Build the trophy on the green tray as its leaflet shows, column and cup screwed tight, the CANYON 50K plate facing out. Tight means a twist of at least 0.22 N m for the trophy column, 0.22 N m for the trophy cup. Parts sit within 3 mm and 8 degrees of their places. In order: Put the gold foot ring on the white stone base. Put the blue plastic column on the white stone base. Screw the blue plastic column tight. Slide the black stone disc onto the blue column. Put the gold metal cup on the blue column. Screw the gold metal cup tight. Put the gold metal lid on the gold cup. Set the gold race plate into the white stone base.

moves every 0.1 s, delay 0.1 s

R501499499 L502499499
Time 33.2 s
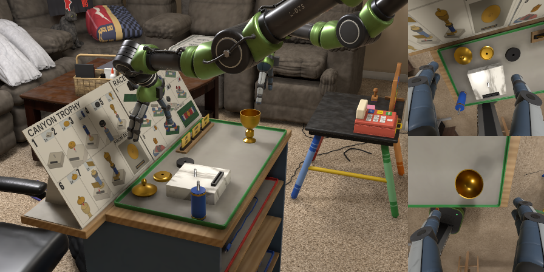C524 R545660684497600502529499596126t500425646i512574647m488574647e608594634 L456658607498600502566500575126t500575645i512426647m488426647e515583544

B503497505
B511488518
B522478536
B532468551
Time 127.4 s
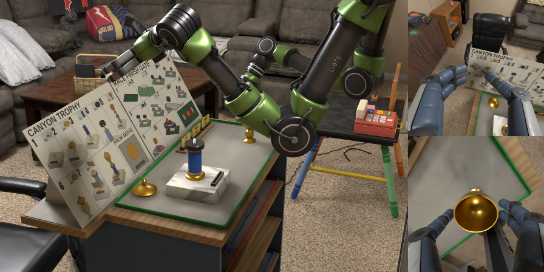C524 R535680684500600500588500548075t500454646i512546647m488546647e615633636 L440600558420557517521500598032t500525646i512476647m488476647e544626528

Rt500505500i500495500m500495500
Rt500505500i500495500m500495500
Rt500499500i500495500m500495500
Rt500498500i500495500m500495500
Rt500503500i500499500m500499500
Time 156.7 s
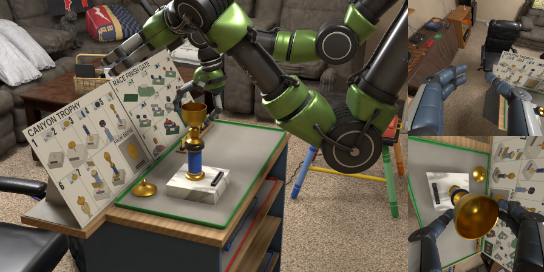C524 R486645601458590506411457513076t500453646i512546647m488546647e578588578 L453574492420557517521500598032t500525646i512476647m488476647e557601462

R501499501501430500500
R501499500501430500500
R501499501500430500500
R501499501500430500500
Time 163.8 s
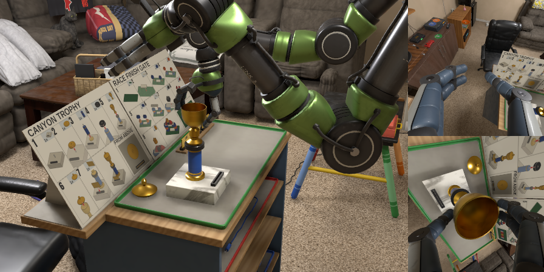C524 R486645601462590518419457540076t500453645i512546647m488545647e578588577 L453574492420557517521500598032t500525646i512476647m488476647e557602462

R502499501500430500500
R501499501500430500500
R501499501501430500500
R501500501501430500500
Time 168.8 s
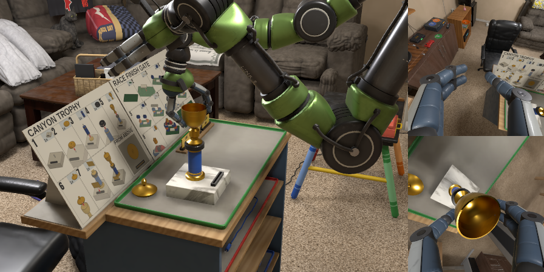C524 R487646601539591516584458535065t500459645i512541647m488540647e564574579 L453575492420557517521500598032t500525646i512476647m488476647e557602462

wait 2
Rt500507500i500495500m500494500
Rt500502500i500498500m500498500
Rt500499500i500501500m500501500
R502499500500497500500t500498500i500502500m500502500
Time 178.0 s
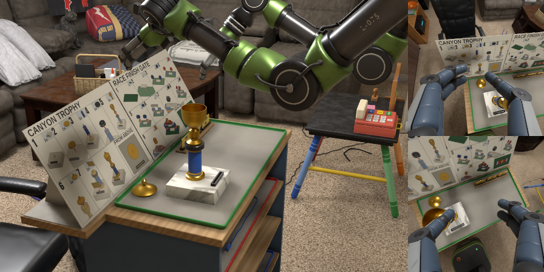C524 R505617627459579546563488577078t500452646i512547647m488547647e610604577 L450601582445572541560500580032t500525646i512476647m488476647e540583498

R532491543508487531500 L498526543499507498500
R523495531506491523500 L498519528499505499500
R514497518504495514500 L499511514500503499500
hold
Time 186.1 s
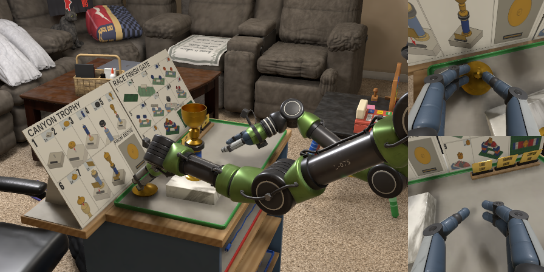C524 R514690640431557544554500584022t500480645i512519646m488519646e624682574 L450695595450574545567500575019t500518646i512483647m488481647e536650505

Li500505500m500506500
Li500505500m500507499
Lt500500499i500505500m500507499
Li500505500m500508499
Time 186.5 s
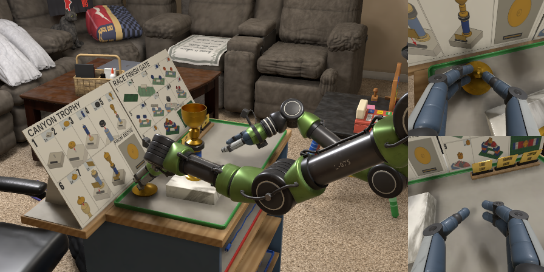C524 R514690640431557544554500584022t500480645i512519646m488519646e624682574 L450695594450574544566500575017t500519646i512488647m488484648e536650505

Li500505500
Li500505500m500507500
Li500505500m500507499
Lm500507499
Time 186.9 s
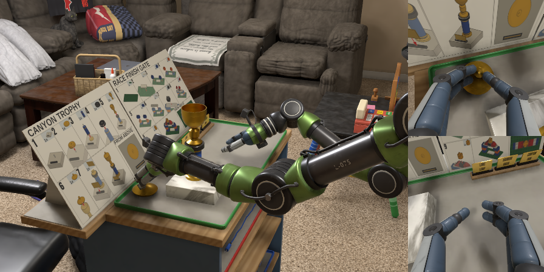C524 R514690640431557544554500584022t500480645i512519646m488519646e623682574 L450695594450574544566500575013t500520646i512493647m488488648e536650504

Lt500497499i500502499m500504498
Lt500493498i500504498m500505498
Lt500489496i500507496m500507497
Lt500488496i500508496m500508497
L501500499
L501498499i500508496m500505498
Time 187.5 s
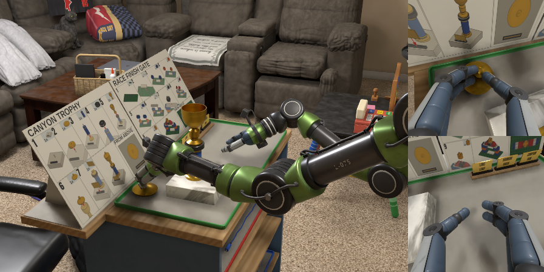C524 R514690640431557544554500584022t500480645i512519646m488519646e624682574 L450695595450574545567500575007t500518645i512495646m488495645e536650505

L501491499t500490496i500509496m500501500
L501482499t500492497m500498501
L501468501t500494498i500509496m500497501
L501454504m500498501
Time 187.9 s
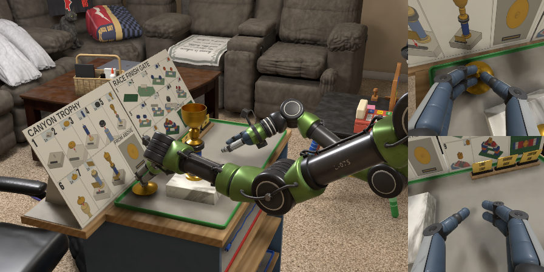C524 R514690640431557544554500584022t500480645i512519646m488519646e624682574 L450691595450574545567500575004t500516644i512494647m488496645e536650505

L502440507t500496499m500501500
L503430509t500497499i500502500m500505498
L506424509t500497499i500501500m500506497
L509421510t500501502i500495503m500501501
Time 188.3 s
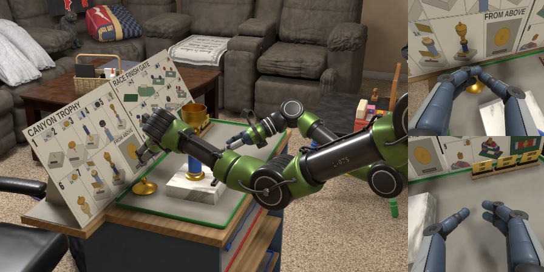C524 R514690640431557544554500584022t500480645i512519646m488519646e624682574 L451671597450574545567500575000t500512643i512501644m488496645e534646508

L515422509t500501503
L520423508
L528427506t500498501
L532438504t500495500
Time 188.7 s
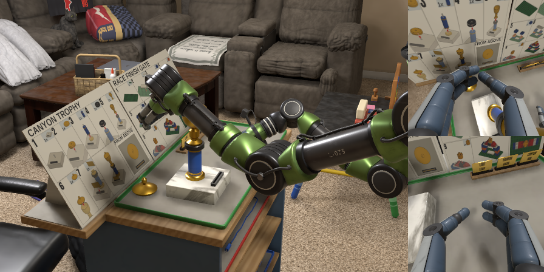C524 R514690640431557544554500584022t500480645i512519646m488519646e624682574 L456645601450574545566500575000t500512646i512497646m488496646e533639513

L525461501t500495500
Lt500495500
Lt500498499i500501499m500502499
Lt500494497i500505498m500505498
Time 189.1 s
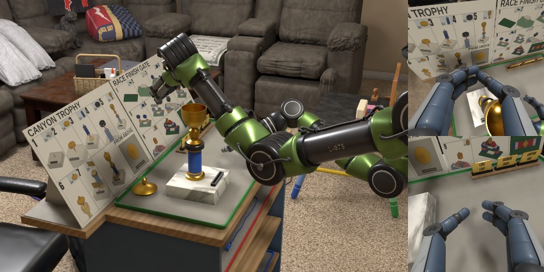C524 R514690640431557544554500584022t500480645i512519646m488519646e624682574 L463632601450574544566500575000t500507646i512496646m488496647e534638515

Lt500491495i500508496m500508496
hold
L498502501t500496497i500502498m500502498
L493507503500499500500t500508501i500490501m500490501
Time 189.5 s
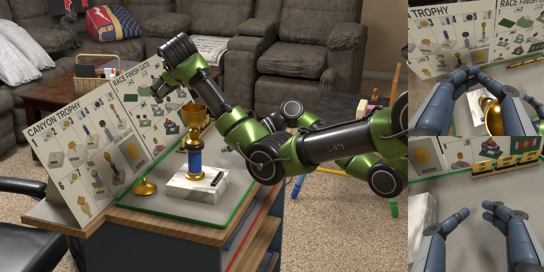C524 R514690640431557544554500584022t500480645i512519646m488519646e624682574 L463632601450574545567500575000t500505644i512498645m488498645e533638515

L484519507500497500500t500518501i500481501m500482501
L475532510500496500500t500519502i500481501m500481501
L470548510500495500500i500485501m500485501
L469559507500494501500
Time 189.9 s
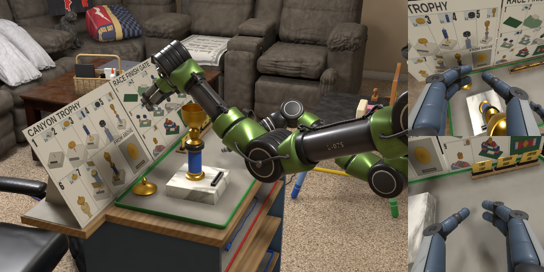C524 R514690640431557544554500584022t500480645i512519646m488519646e624682574 L456642605449575542564500577026t500523645i512480646m488480646e532636516

L475568498501493501500
L483572489501493501500i500498500m500498500
L493571481501493500500
L501567476500494500500
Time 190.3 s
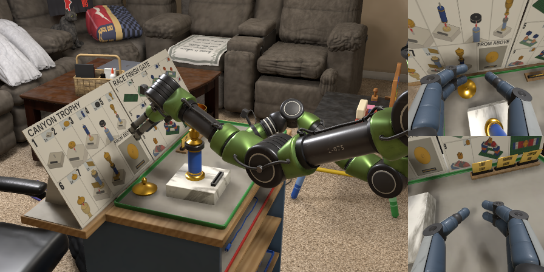C524 R514690640431557544554500584022t500480645i512519646m488519646e624682574 L449663604446574539558500581031t500525646i512477647m488477647e533638514

L506555477500495500500
L508542481500496501500
L507526488
L504515494
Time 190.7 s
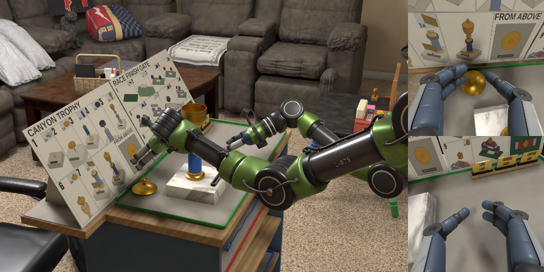C524 R514690640431557544554500584022t500480645i512519646m488519646e624682574 L450682597443574535553500585032t500525646i512476646m488476647e539651507

L502506498
hold
hold
hold
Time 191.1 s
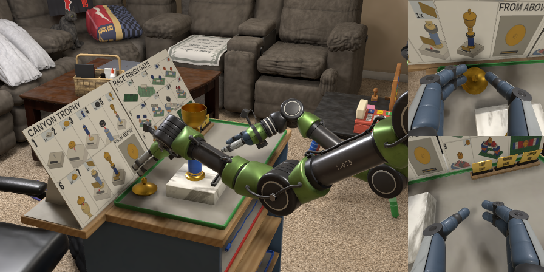C524 R514690640431557544554500584022t500480645i512519646m488519646e624682574 L450684597443574535553500585032t500525646i512476646m488476647e539652507

hold
L501503499
L501507499
L501515499
L501520498
L501521498
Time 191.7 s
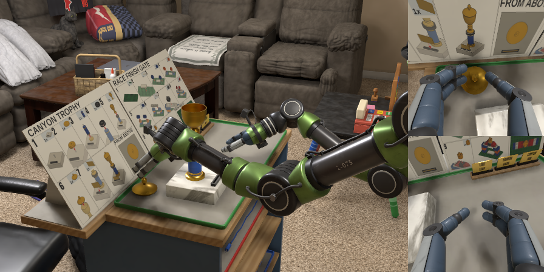C524 R514690640431557544554500584022t500480645i512519646m488519646e624682574 L451688597443574535553500585032t500525646i512476646m488476647e540652506

L501519498
L501513499
L501508499
hold
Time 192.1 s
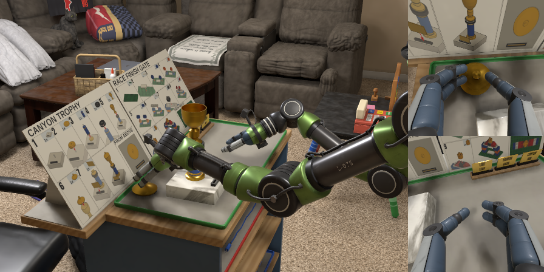C524 R514690640431557544554500584022t500480645i512519646m488519646e624682574 L451694596443574535553500585032t500525646i512476646m488476647e540652506

hold
hold
Lt500496500i500504500m500504500
Lt500495500i500505500m500505500
Lt500495500m500505500
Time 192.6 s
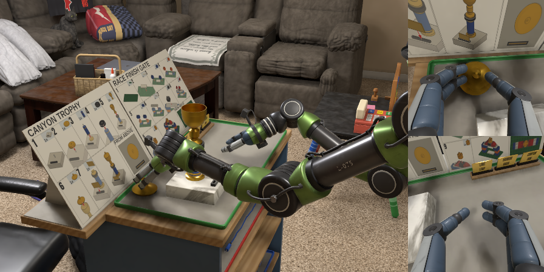C524 R514690640431557544554500584022t500480645i512519646m488519646e624682574 L451695596443574535553500585029t500524646i512477646m488478647e540652506

Lt500495500i500505500m500505500
Lt500495500i500505500m500505500
Lt500495500i500505500m500505500
Lt500495500i500505500m500505500
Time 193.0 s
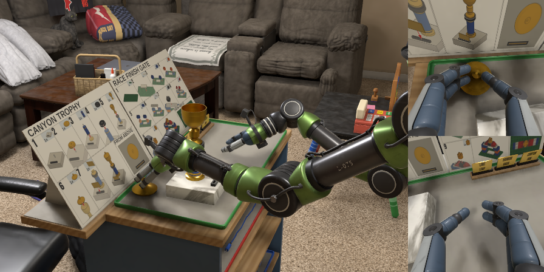C524 R514690640431557544554500584022t500480645i512519646m488519646e624682574 L451695596443574535553500585016t500517646i512484647m488484647e540652506

Lt500495500i500505500m500505500
Lt500500499i500505500m500505500
Lt500501500i500505500m500506500
Li500505500m500506499
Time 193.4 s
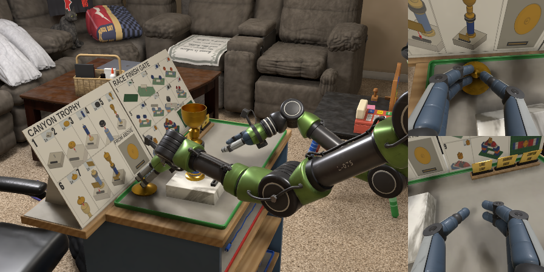C524 R514690640431557544554500584022t500480645i512519646m488519646e624682574 L451694596443574535553500585010t500516646i512489647m488488647e540652506

Li500505500m500506499
Li500501500m500506500
Lt500495498i500502499m500502499
Lt500491496i500505497m500504498
Lt500487494i500508496m500506496
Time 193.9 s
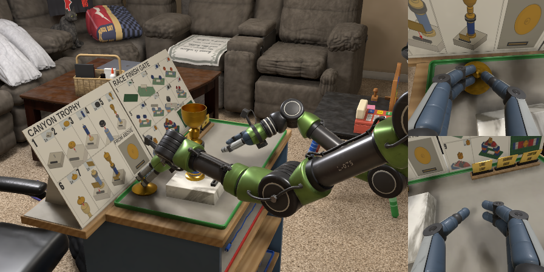C524 R514690640431557544554500584022t500480645i512519646m488519646e624682574 L451694596443574535553500585006t500515645i512492646m488492646e540652506

Lt500488495m500507496
L501498499m500506498
L501495499t500491497i500507497m500503499
L500489499t500493498i500506498m500502500
L500482498t500494498
